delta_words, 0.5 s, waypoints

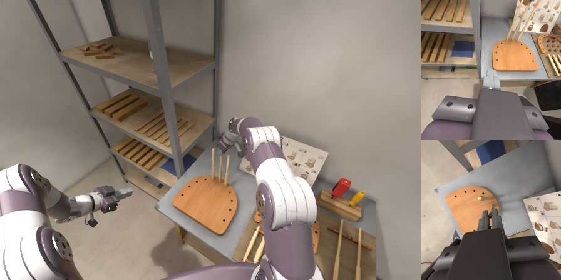R 58 689 643, -24 94 25, 71 -1 70, 10. L -341 703 422, 53 57 63, 75 3 -66, 0. Base. Camera 1777, 0 69 73, 100 0 0

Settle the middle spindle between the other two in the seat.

R right 0 tipaway 0 open 15 L right 0 tipaway 0 open 1 B500500500
